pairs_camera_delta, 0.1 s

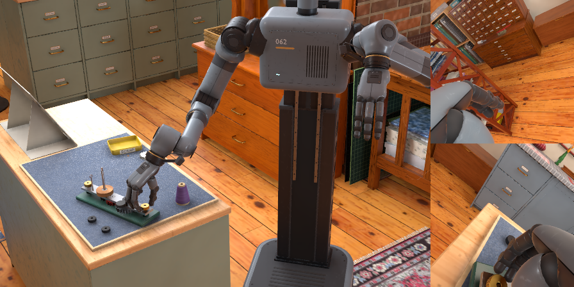R -222 190 1899, 4 89 45, -84 28 -47, 28, tips 17 24 124, 26 69 125, 6 69 124, -13 40 67. L 372 -50 1510, 4 89 45, 28 -44 85, 96, tips 17 13 122, 29 -106 123, 6 -107 125, -18 -107 121. Base. Camera 1094, -3 -89 -45

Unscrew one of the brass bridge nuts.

R: position x=+1 y=+1 z=-2 rotation rx=+1.5 ry=+25.6 rz=+13.6 thumb thumb_x=+0 thumb_y=+0 thumb_z=+0 index index_x=+0 index_y=+0 index_z=+0 middle middle_x=+0 middle_y=+0 middle_z=+0 ring ring_x=+0 ring_y=+0 ring_z=+0 | L: position x=+0 y=+1 z=-1 | base forward=+0 left=+0 turn_left=+0.0
